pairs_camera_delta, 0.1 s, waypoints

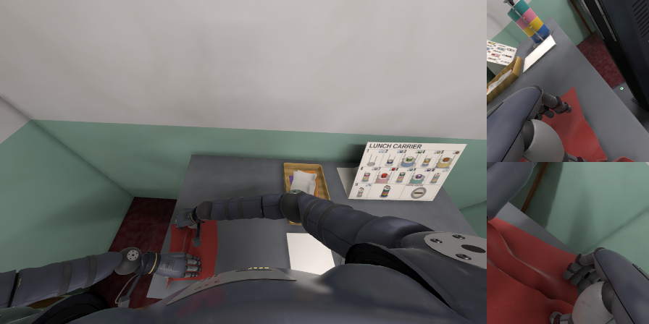R -243 294 735, -3 58 81, -100 -7 1, 50, tips 15 14 124, 21 79 126, 4 79 125, -12 80 122, -27 82 109. L -224 428 632, 16 58 80, -98 4 17, 75, tips 15 -3 126, 21 -89 128, 4 -97 126, -13 -97 122, -28 -95 107. Base. Head -9 54. Camera 785, 0 -58 -81

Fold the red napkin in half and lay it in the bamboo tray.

R: position x=+2 y=+1 z=+4 rotation rx=+0.1 ry=+0.5 rz=-0.2 grip=+3 thumb thumb_x=-1 thumb_y=-3 thumb_z=+0 index index_x=+0 index_y=+0 index_z=+0 middle middle_x=+0 middle_y=+1 middle_z=+0 ring ring_x=+0 ring_y=+0 ring_z=+0 little little_x=+0 little_y=+0 little_z=+0 | L: position x=-1 y=+2 z=+4 rotation rx=-0.2 ry=+0.7 rz=-0.5 grip=-20 thumb thumb_x=+0 thumb_y=-11 thumb_z=+1 index index_x=+0 index_y=-3 index_z=-1 middle middle_x=+0 middle_y=+1 middle_z=+0 ring ring_x=+0 ring_y=+1 ring_z=+0 little little_x=+0 little_y=-1 little_z=+0 | base forward=+0 left=+0 turn_left=+0.0 | head pan=+0.0 tilt=-0.1
